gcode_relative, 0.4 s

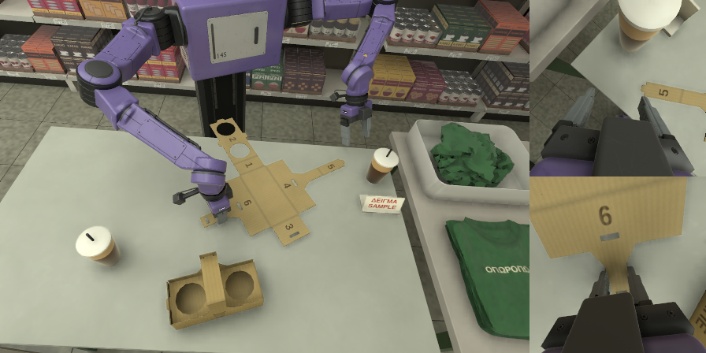R 578 -232 15, 0 5 -100, 100 9 1, 35. L 496 292 65, 42 5 -90, 12 -99 0, 80. Base. Camera 981 -317 767, -51 28 -81, 40 91 7

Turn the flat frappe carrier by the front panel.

T1 G91 G1 X-55.6 Y-18.1 Z-0.4 A-0.1 B0.1 C-16.5 S31.1
